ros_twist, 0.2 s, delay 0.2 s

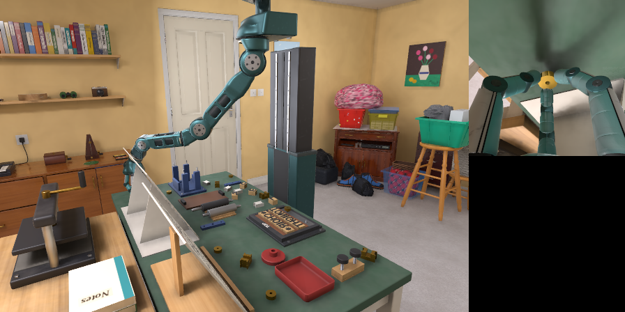R 554 -261 31, 5 16 -99, -68 73 8, 20, tips 0 -18 152, 17 10 152, -15 9 152. Base. Camera 695 1041 526, -43 -86 -26, -89 45 -3

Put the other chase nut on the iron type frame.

twist: {linear: {x: 0.110, y: 0.042, z: 0.199}, angular: {x: 0.18, y: 0.33, z: 0.34}}
gripper: {position: 0.005}
thumb: {thumb_x: 0.000, thumb_y: 0.005, thumb_z: -0.002}
index: {index_x: -0.013, index_y: -0.009, index_z: -0.010}
middle: {middle_x: 0.011, middle_y: -0.007, middle_z: -0.005}
cmd_vel: {linear: {x: 0.000, y: 0.000}, angular: {z: 0.00}}
